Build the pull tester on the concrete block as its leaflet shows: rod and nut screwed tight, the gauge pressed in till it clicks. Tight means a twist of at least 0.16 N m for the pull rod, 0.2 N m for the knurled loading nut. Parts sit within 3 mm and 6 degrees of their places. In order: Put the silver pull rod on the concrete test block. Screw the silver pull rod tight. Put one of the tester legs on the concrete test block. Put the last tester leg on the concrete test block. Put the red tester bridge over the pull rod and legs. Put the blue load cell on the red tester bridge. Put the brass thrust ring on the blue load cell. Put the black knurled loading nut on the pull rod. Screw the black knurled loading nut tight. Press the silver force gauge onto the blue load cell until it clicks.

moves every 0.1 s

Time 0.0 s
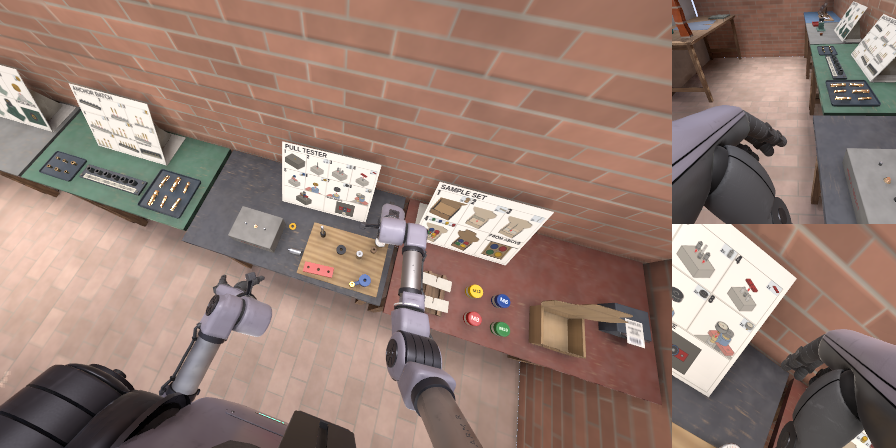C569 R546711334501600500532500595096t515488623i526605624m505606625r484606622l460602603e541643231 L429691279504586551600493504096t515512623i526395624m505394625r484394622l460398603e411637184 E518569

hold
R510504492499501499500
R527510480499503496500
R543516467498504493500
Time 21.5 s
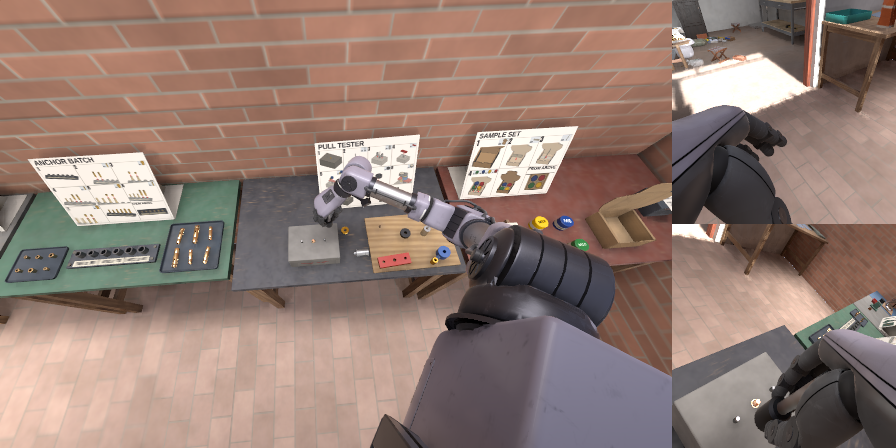C563 R493690347500600501414500449017t515531624i522564626m505562625r488557622l470558610e577637314 L445693172451586515518493598096t515512623i526395624m505394625r484394622l460398603e533640134 E441563

R463515487499465500500
R471527490499470499500
R482535493500477499500
R489536495500484500500
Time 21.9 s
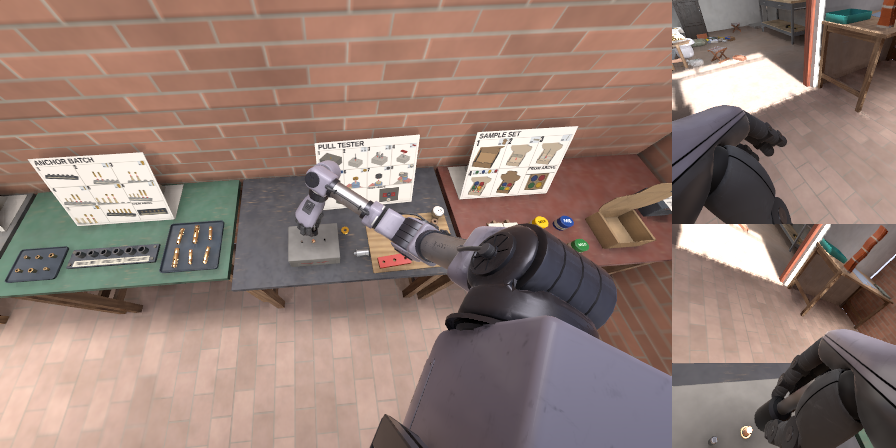C563 R481700343499600500443499418017t515531624i522564626m505562625r488557622l470558610e548643309 L444693172451586515518493598096t515512623i526395624m505394625r484394622l460398603e533640134 E441563

R496528497500492500500
R498518499
R499508500
hold
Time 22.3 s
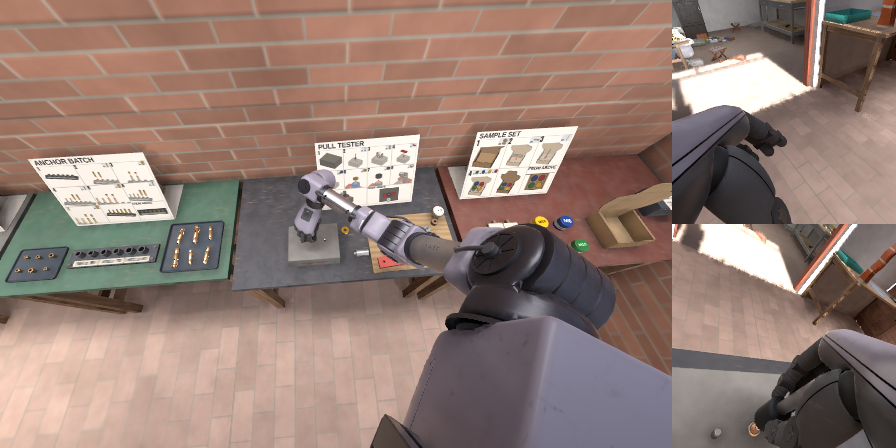C563 R480709342500600499450499414017t515531624i522564626m505562625r488557622l470558610e542643308 L445693172451586515518493598096t515512623i526395624m505394625r484394622l460398603e533640134 E441563

hold
hold
hold
R498502501501500499500
R497505502
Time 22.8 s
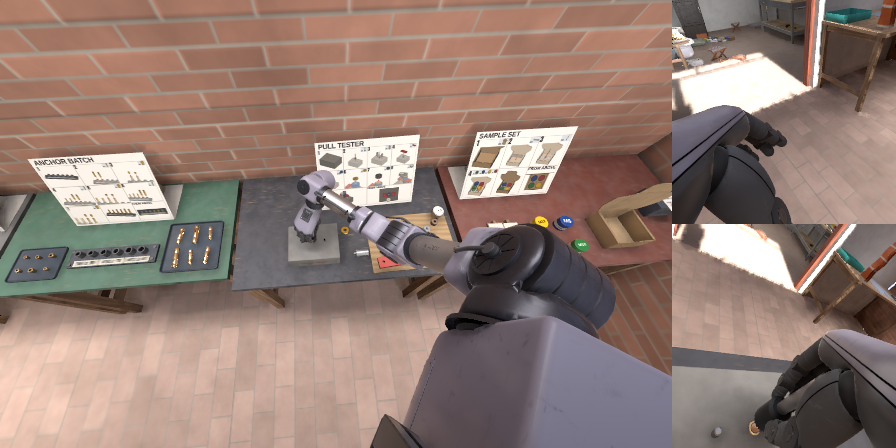C563 R479709342500600500449500414017t515531624i522564626m505562625r488557622l470558610e541643307 L445693172451586515518493598096t515512623i526395624m505394625r484394622l460398603e533640134 E441563

R497507502
R499507501
R500506500
R500505500
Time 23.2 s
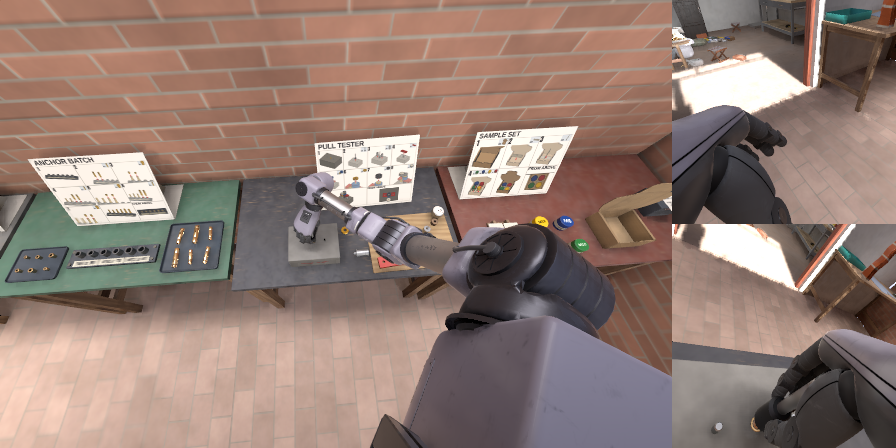C563 R479712342500600500449500414017t515531624i522564626m505562625r488557622l470558610e539642307 L445693172451586515518493598096t515512623i526395624m505394625r484394622l460398603e533640134 E441563

R500504501
R500503501
R500502500
R500503500
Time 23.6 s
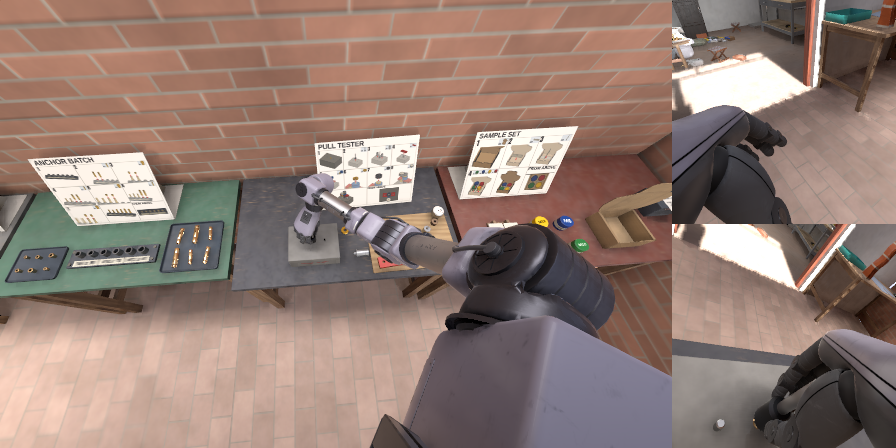C563 R479714342500600501449501414017t515531624i522564626m505562625r488557622l470558610e538642307 L445693172451586515518493598096t515512623i526395624m505394625r484394622l460398603e533640134 E441563

R500503500
R499503500
hold
R500503500
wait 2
R500502500500514500500
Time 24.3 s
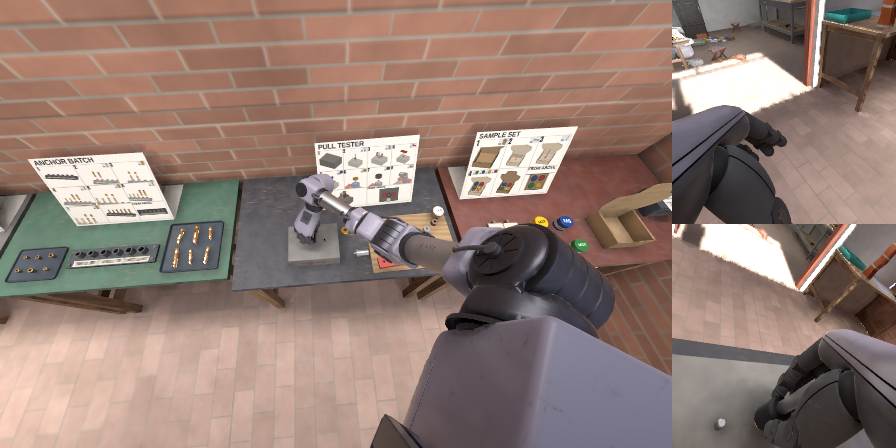C563 R479714342500600500449500414017t515531624i522564626m505561625r488557622l470558610e538642307 L445693172451586515518493598096t515512623i526395624m505394625r484394622l460398603e533640134 E441563

R500501500500530500500
R501501500501546500500t504526490i498480492m500494497
R501502500501555500500
R501501500501560501500
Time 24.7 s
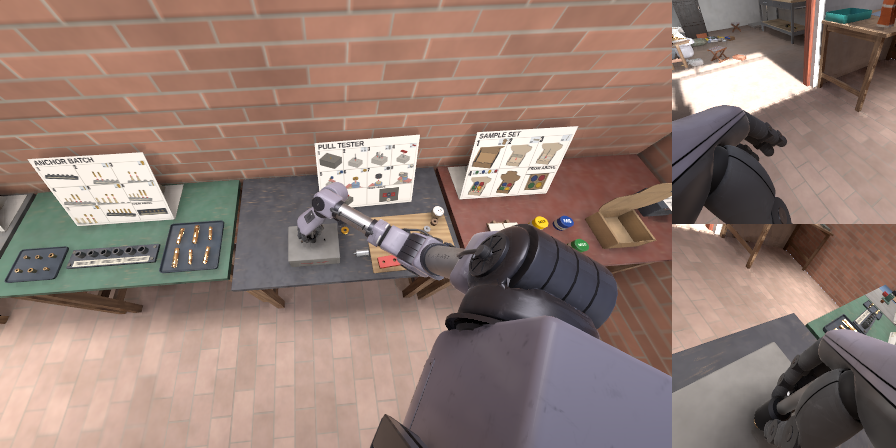C563 R479714342501600500407502464017t515531624i522564625m505561625r488557622l470558610e554648301 L445693172451586515518493598096t515512623i526395624m505394625r484394622l460398603e533640134 E441563

R500501500500560501500
R500501499501561501500
R500501499501561501500
R499501499501561501500
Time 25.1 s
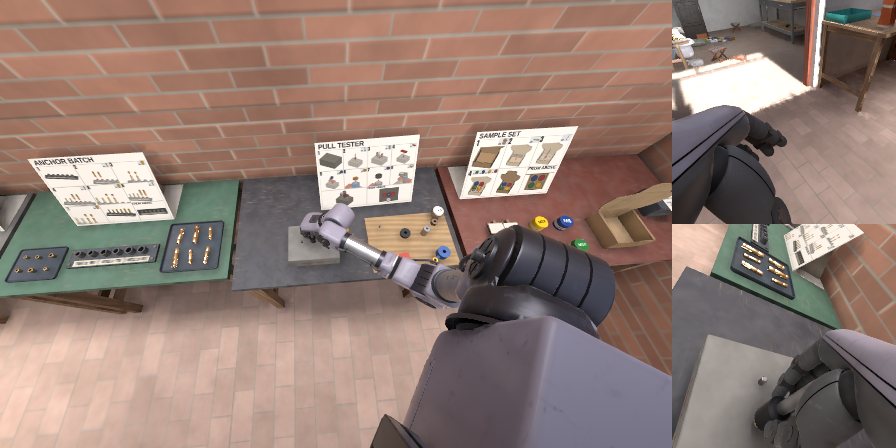C563 R480714342501600499412501547017t515530624i522564625m505561625r488557622l470558610e562653283 L445693172451586515518493598096t515512623i526395624m505394625r484394622l460398603e533640134 E441563

R499501499501560501500
R498501499502560500500
R498501499502560499500
R498501499501561500500
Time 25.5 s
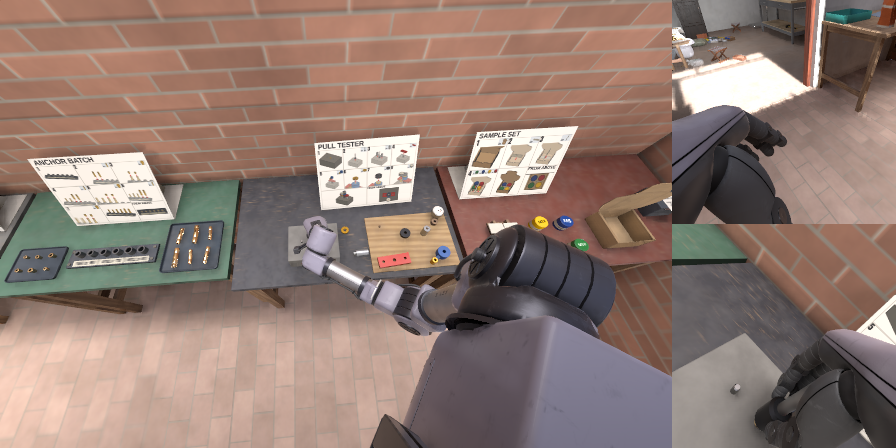C563 R480714342500600499477501597017t514530624i522564625m505562625r488557622l470558610e550655268 L445693172451586515518493598096t515512623i526395624m505394625r484394622l460398603e533640134 E441563

R498501500501560500500
R497501500501561500500
R497501500501561499500
R497501501501561499500
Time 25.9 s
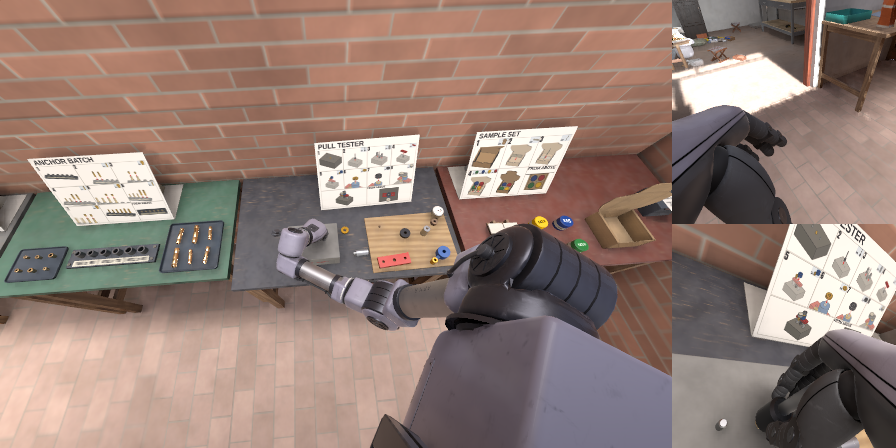C563 R479714342500600500558500582017t513530624i522564625m505562625r488557622l470558610e531651271 L445693172451586515518493598096t515512623i526395624m505394625r484394622l460398603e533640134 E441563

R497501501500561499500
R498501501500562500500t508527490i498481493m500493498
R498500501500560500500
R498500501500552499500
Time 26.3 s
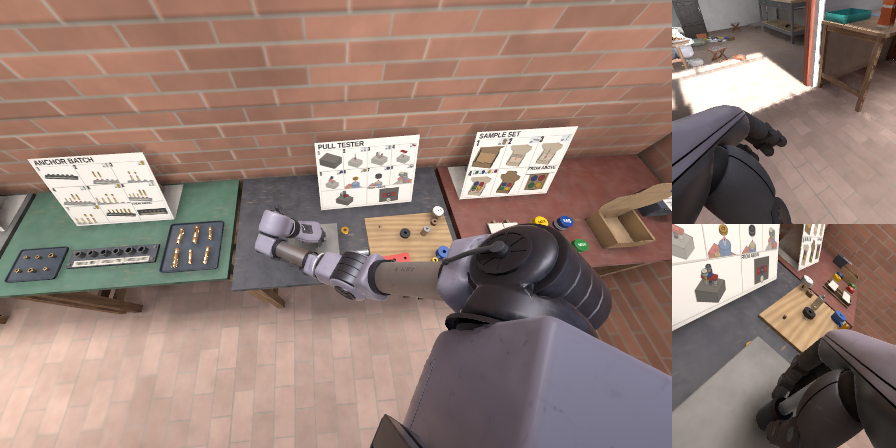C563 R479714342500600500599500511017t514531624i522564625m505563625r488557622l470558610e512640286 L445693172451586515518493598096t515512623i526395624m505394625r484394622l460398603e533640134 E441563

R499500501500541499500
R499500501500524500500
hold
hold
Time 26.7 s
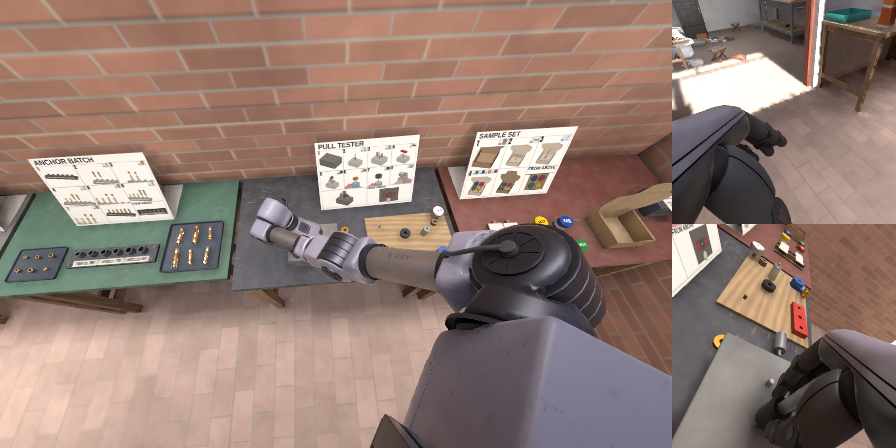C563 R479714342500600500599500483017t515531624i522565625m505562625r488557622l470558610e505632294 L445693172451586515518493598096t515512623i526395624m505394625r484394622l460398603e533640134 E441563

hold
R499499502
R499497502
hold
hold
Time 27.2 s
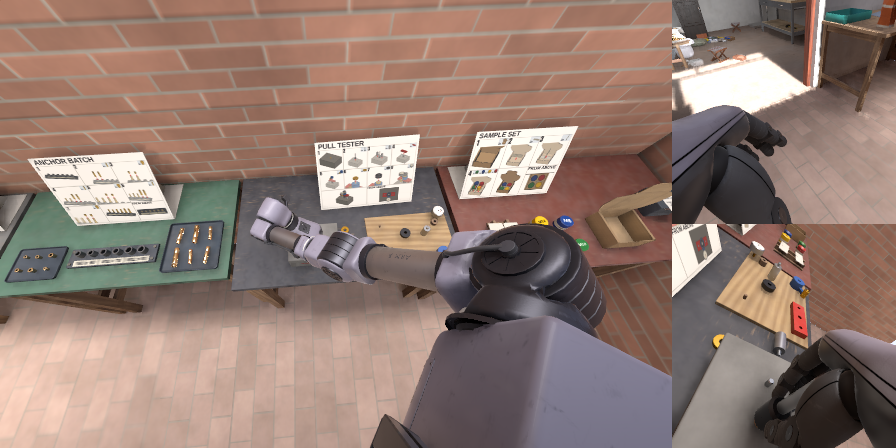C563 R479714342500600500599500483017t515531624i522565626m505562625r488557622l470558610e505632294 L445693172451586515518493598096t515512623i526395624m505394625r484394622l460398603e533640134 E441563

R499499502
R499500502t505520494i499484495m500495498
Rt502507498i500494498m500498499
R499500502t500499500i500501500m500501500
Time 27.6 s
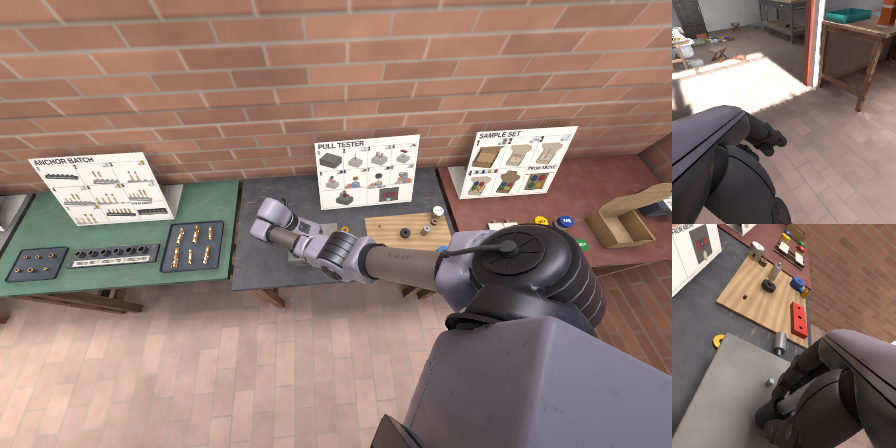C563 R479714342500600500599500483018t515531624i522565626m505563625r488557622l470558610e505632294 L445693172451586515518493598096t515512623i526395624m505394625r484394622l460398603e533640134 E441563

Rr500501500l500501500
Rt500499500m500501500r500502500l500502500
Rt500499500i500500499
Rt500497500i500502500m500502500r500504500l499504500
Rt500494500i501506500m500507500r499508500l499507500
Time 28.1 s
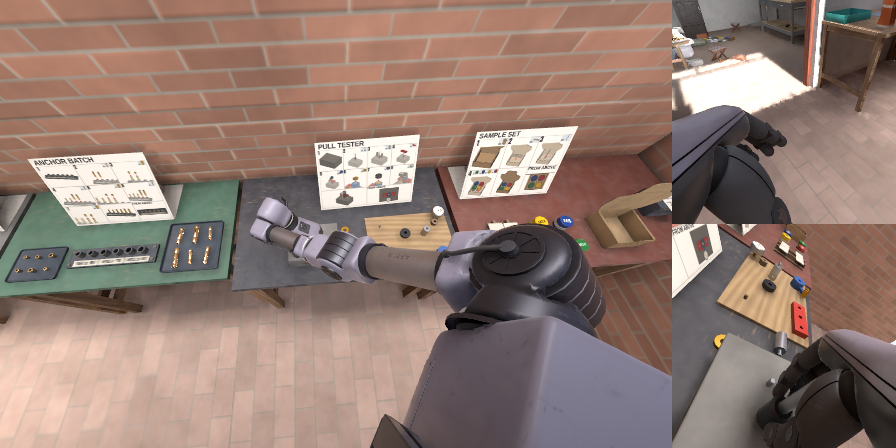C563 R479714342500600500599500483023t515528624i522568625m505565626r488560622l469560610e505632294 L445693172451586515518493598096t515512623i526395624m505394625r484394622l460398603e533640134 E441563

Rt500493500i501508500m500509499r499512500l498510500
Ri500504499m500507499r499510500l498511500
Ri500499500m500502500
Rm500499500
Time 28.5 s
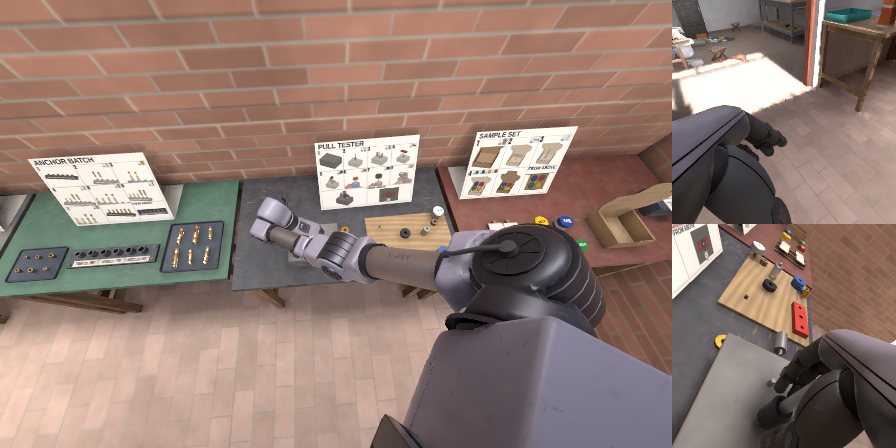C563 R479714342500600501599500483036t515522624i523573625m505574625r487571622l467572610e505632294 L445693172451586515518493598096t515512623i526395624m505394625r484394622l460398603e533640134 E441563

R500500500499498499500t500497500i500501500m500501500r500503500l499503500
R500500500499486499500t500495500i500505500m500504500r499506500l499505500
R500500500500471500500
R501501498500456500500m500503500
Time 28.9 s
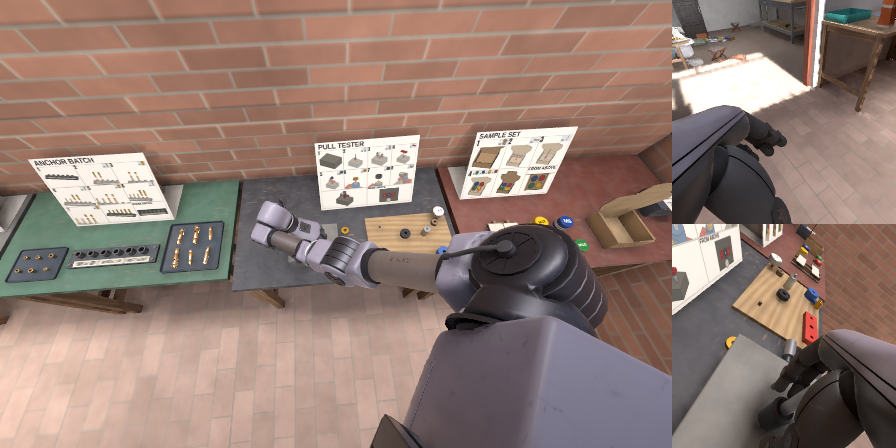C563 R474715341500600500600500501043t515518624i523576625m505576625r487577622l466577610e503637289 L439694170451586516519493598096t515512623i526395624m505394625r484394622l460398603e526640132 E441563

R500501498500445499500
R500501499500441499500
R501501499500440500500
R501500500501440500500
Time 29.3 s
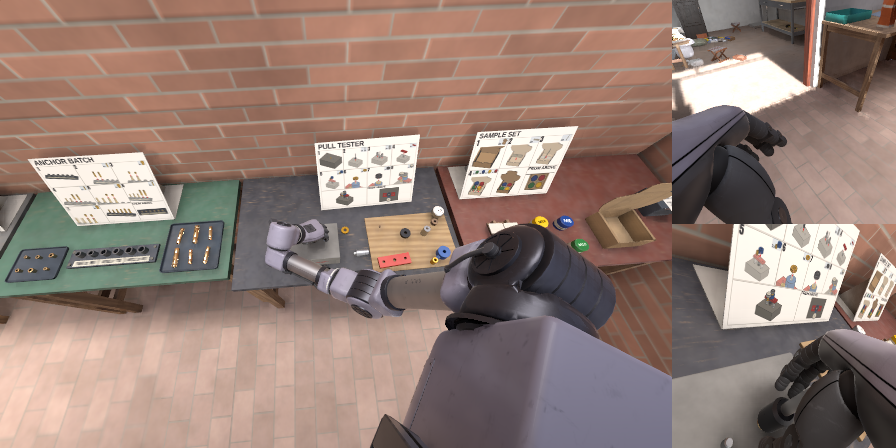C563 R479714342500600499568501573045t515517624i523577626m505577625r486578622l466578610e524649275 L445693172451586515518493598096t515512623i526395624m505394625r484394622l460398603e533640134 E441563

R501500499501439500500
R501500499501438500500
R502500500500440501500
R502500501500440501500
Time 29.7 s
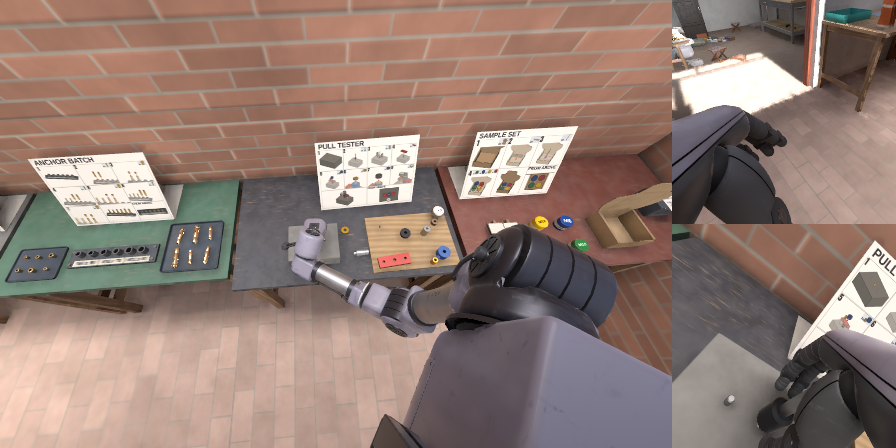C563 R479715342501600500489501599045t515517624i523577626m505577625r486578622l466578610e544654267 L445693172451586515518493598096t515512623i526395624m505394625r484394622l460398603e533640134 E441563

R501500501500439501500
R500499501500441501500
R500499501499440501500
R500499502499440501500
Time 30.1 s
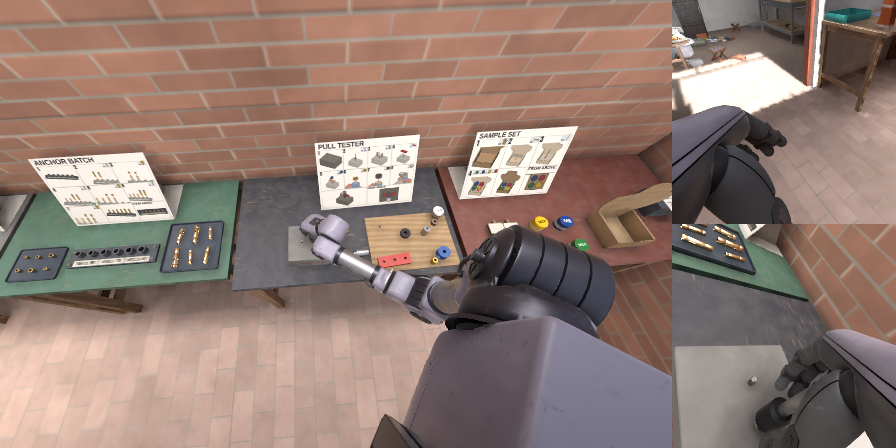C563 R479715342502600501425501566045t515517624i523577626m505577625r486578622l466578610e559655276 L445693172451586515518493598096t515512623i526395624m505394625r484394622l460398603e533640133 E441563

R500499502499439501500
R499499501499439501500
R499499500498439501500t500502500i500498500m500498500r500498500l500499500
R499499500498439501500t500505500i500495500m500495500r500495500l501496500
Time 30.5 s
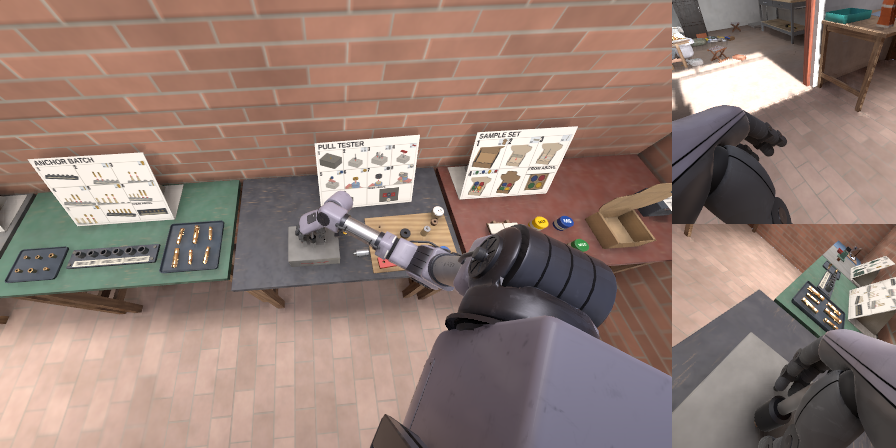C563 R479715342502600502403502477045t515517624i523577626m505577625r486578622l466578610e559650296 L445693172451586515518493598096t515512623i526395624m505394625r484394622l460398603e533640133 E441563

R500499501498440500500
R500499501498449500500i500498500m500499500r500496500l501496500
R499499500498460500500t501511499i500495499m500498500r501494500l501495500
R500499499498477500500t500501500i500497500m500497500r500497500l500498500
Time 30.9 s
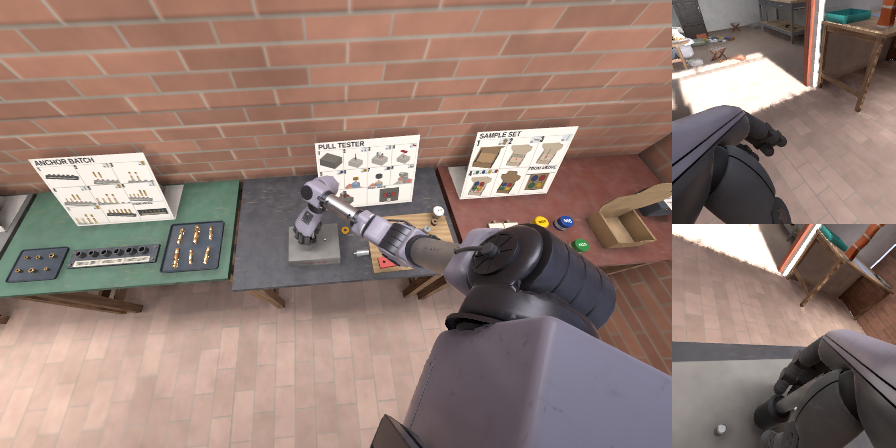C563 R479714343500600502438501422036t515522624i523573625m505573625r487573622l466573610e541643307 L444693172451586515518493598096t515512623i526395624m505394625r484394622l460398603e533640134 E441563

Rt500502500i499494500m500493500r500495500l501496500
R501500500499498499500t500501501m500491500r500495500l501495500 L501500500
Rt500502501i500495500m500495500r500494500
Rt500503500i500497500m500495500r500495500l501495500
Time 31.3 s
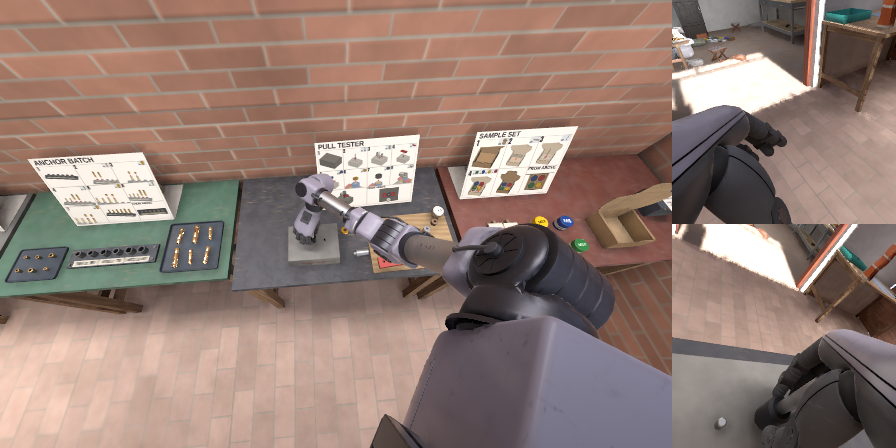C563 R479714342500600500450500413024t515527624i522567626m505565625r488565622l468567610e537642308 L445693172451586515518493598096t515512623i526395624m505394625r484394622l460398603e533640134 E441563

Rt500505500i500500499l501496500
Rt500505499i500497499m500499500r500497500l501496500
Rt501515496i499491498m500497499r500497500l501496500
Rt502523492i499486496m500495497
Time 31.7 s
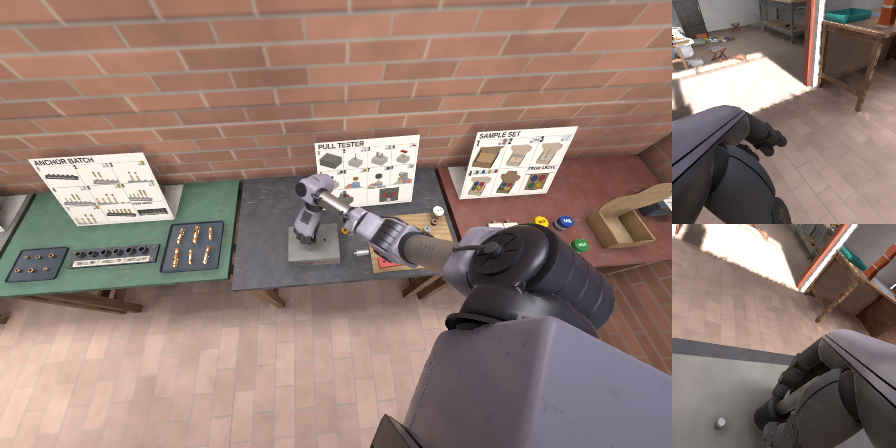C563 R479714342500600500450500413019t515530624i522566625m505563625r488561622l469562610e537642308 L445693172451586515518493598096t515512623i526395624m505394625r484394622l460398603e533640134 E441563

R500500500500503500500t503523491i499485496m500494497
R500500500500515500500i499485496m500493498r500498500l500498500
R500501500500529500500t503521493
R501501500500544500500m500494498
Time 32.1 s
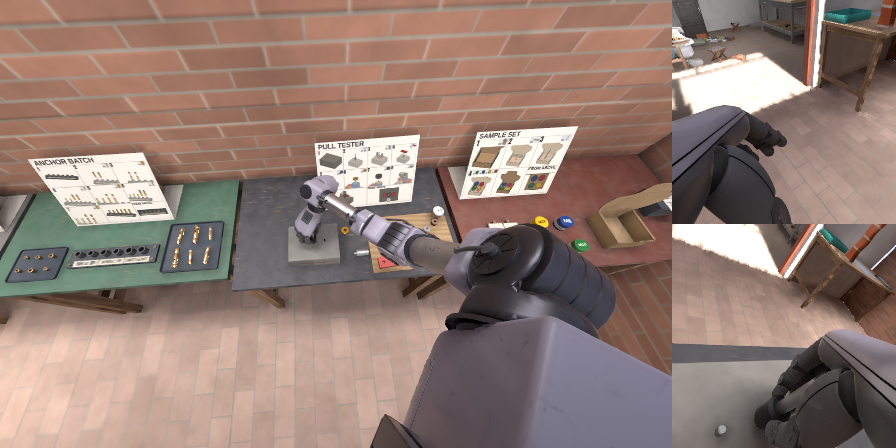C563 R479714343501600500433501425017t514531624i522565626m505562625r488559622l469559610e544644306 L445693172451586515518493598096t515512623i526395624m505394625r484394622l460398603e533640134 E441563

R501501500501554500500t503520493
R501501499501560501500t503518494i499488496m500495498
R500501499501561501500t503515496i499489497m500496499
R500501499501561501500t503513496i499491497m500497499
